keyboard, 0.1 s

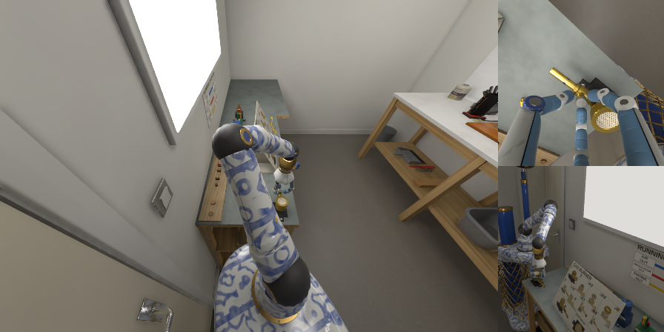R 158 674 496, 0 100 -1, 15 -1 -99, 25, tips 0 -20 146, 18 10 146, -17 11 147. Base. Camera 760, 0 71 70, 100 0 0

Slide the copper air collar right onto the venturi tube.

> a1 r6 w1 z7
